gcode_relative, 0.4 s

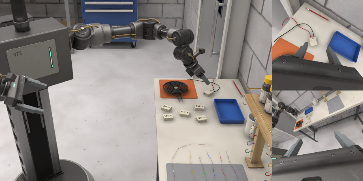R 423 -82 300, 28 82 -50, 83 -47 -31, 110. L 441 765 110, 23 58 -78, 95 -32 4, 63. Camera 1443 -380 952, -69 49 -52, 58 82 0

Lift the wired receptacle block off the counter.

T2 G91 G1 X9.8 Y17.5 Z-35.0 A-2.0 B2.2 C10.6 S63.1
